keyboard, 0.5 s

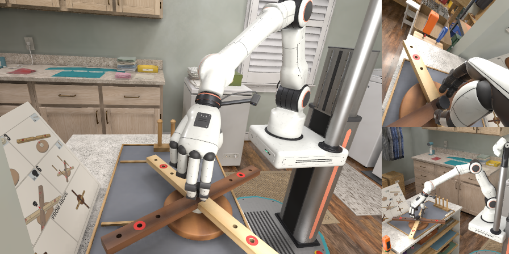R 48 347 462, -2 100 1, -27 1 -96, 41, tips 21 35 177, 34 97 178, 9 97 178, -14 57 94, -30 55 85. Camera 448, 2 39 92, 100 -6 0

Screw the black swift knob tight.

> w2 q36
